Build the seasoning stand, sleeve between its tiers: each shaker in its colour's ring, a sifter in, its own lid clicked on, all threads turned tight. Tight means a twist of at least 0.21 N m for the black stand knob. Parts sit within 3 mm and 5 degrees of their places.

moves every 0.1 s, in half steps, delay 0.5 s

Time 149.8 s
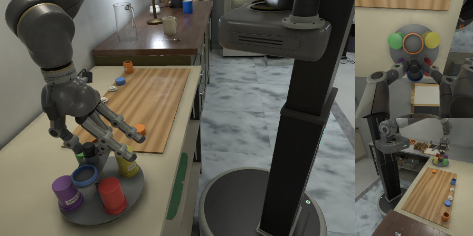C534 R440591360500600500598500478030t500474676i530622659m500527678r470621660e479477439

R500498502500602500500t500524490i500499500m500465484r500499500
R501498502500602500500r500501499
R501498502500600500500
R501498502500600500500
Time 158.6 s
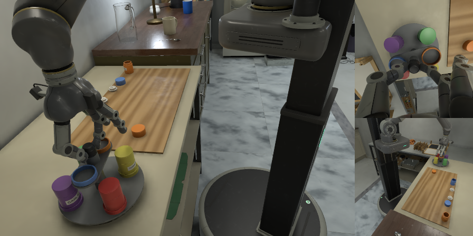C534 R441592360501600500541500591024t500475675i530606672m500523677r470595677e508459394

R500500500500470500500t500496500m500502500
R502500500500442500500t500494500i500503498m500505499r500505497
R501500502500418500500t500494501i500511492m500506500r500517491
R501500502500404500500i500514490r500517491
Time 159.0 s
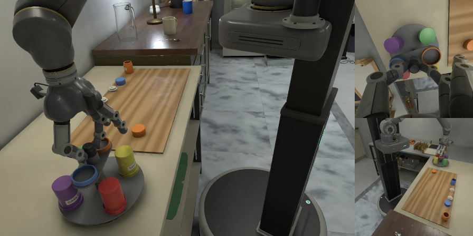C534 R441592360500600500543500590027t500474675i530605672m500525678r470595677e508459394

R501500502500398500500t500497501i500513490r500516490
R500500502500396498500i500509493r500512491
R500498502500396498500r500510492
R500500502500398500500t500499500i500503497r500508493
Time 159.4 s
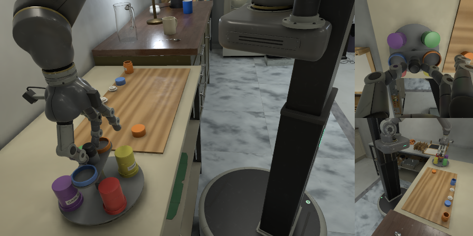C534 R441592359500600500504500600038t500469675i530609669m500530677r470601673e506458397

R501500502500398500500i500502498
R501500502500398500500
R500500502500396500500
R500500502500396498500r500501499
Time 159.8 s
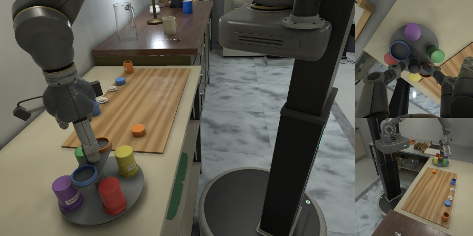C534 R441592360500600500432500573043t500466676i530623659m500533678r470619662e501458404

R500500502500398498500
R500500500500398500500
R498498500500398500500
R498498500500398500500
